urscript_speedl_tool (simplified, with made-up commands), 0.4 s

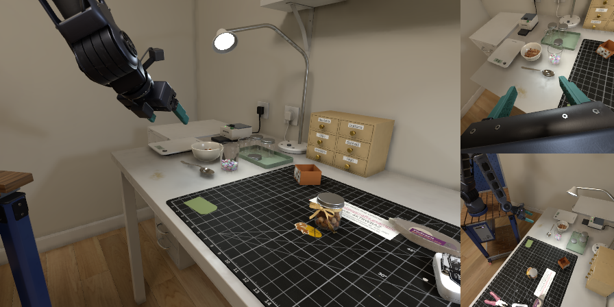R -155 119 648, 26 62 74, 95 -2 -32, 85. Camera 321, 1 31 95, 100 -2 0

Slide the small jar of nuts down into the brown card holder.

speedl(in_tool([-0.050, 0.198, 0.005, -0.48, -0.12, 0.48]), a=5)
rq_move(58)
